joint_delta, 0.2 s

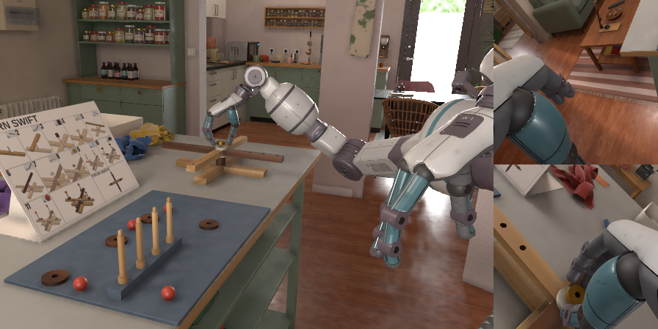R joints 9 65 74 89 64 -93 -7, 415 -915 965, -1 -1 -100, 90 -43 0, 32, tips 22 32 153, 34 85 154, 9 86 154. L joints 145 54 -75 132 82 -97 77, 585 138 1089, 0 0 -100, -100 0 0, 119, tips 21 14 152, 30 -130 154, 6 -130 154. Torso joints 274. Base. Camera 1025 494 1331, -43 -86 -28, -90 44 3

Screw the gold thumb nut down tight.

R520540487382663458205501t500499500i500500500m500500500 L500500500499500500500500 B500500500
